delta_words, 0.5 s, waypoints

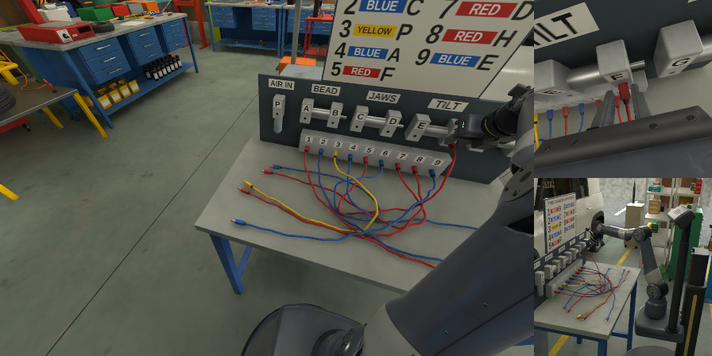R 551 348 478, 16 79 59, 97 -1 -25, 27. Base. Camera 531, 0 73 69, 100 0 0

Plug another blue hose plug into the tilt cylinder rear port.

R left 72 up 36 near 50 ccw 9
